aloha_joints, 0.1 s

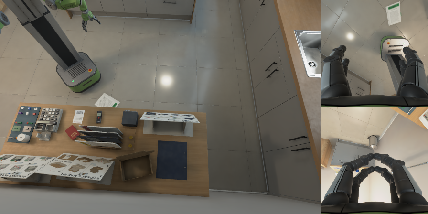R joints 21 21 79 22 14 -145 36, 503 -531 1250, -19 -62 -76, 95 -32 2, 0, tips 18 -8 146, 18 5 146, -18 6 146, -18 -7 145. L joints 32 -42 73 82 60 -147 118, 335 356 988, 0 0 -100, 0 -100 0, 126, tips 18 74 147, 18 -74 147, -18 -74 147, -18 74 147. Torso joints 821. Base. Camera 1728 34 2199, -28 23 -93, 63 77 0
[0.561, -0.738, 1.269, 1.433, 1.042, -2.574, 2.051, 1.00, 0.018, 0.074, 0.147, 0.018, -0.074, 0.147, -0.018, -0.074, 0.147, -0.018, 0.074, 0.147, 0.361, 0.374, 1.371, 0.379, 0.246, -2.532, 0.626, 0.00, 0.018, -0.008, 0.146, 0.018, 0.005, 0.146, -0.018, 0.006, 0.146, -0.018, -0.007, 0.145, 0.821, 0.000, 0.000, 0.000]

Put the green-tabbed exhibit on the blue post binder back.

[0.564, -0.736, 1.268, 1.432, 1.043, -2.574, 2.049, 1.00, 0.018, 0.074, 0.147, 0.018, -0.074, 0.147, -0.018, -0.074, 0.147, -0.018, 0.074, 0.147, 0.359, 0.371, 1.375, 0.379, 0.247, -2.535, 0.628, 0.00, 0.018, -0.005, 0.145, 0.018, 0.001, 0.144, -0.018, 0.002, 0.145, -0.018, -0.003, 0.145, 0.821, 0.000, -0.038, 0.013]
